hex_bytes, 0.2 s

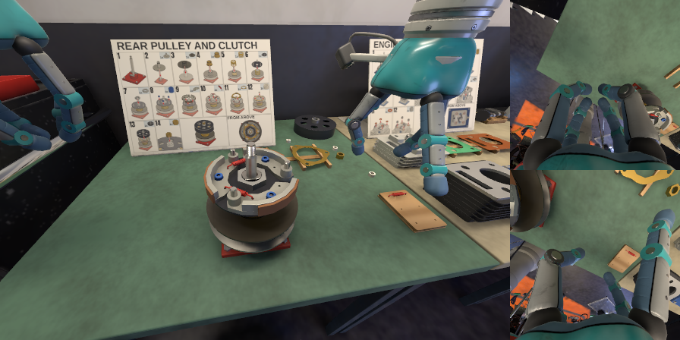R 181 126 213, 0 100 -1, 100 0 -7, 43, tips 0 -28 124, 92 0 112, 0 28 123, -95 0 110. L -226 83 175, 1 100 0, -3 0 100, 18, tips 0 15 123, 15 0 123, 0 -16 124, -15 0 123. Base. Head -9 38. Camera 271, 0 62 79, 100 0 0

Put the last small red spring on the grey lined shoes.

8B39FE8CD7FC7E36D2A8780080080080F8007EF800800800800800800800800800800800800DB8800800800800800800800800800800800800800800800800800
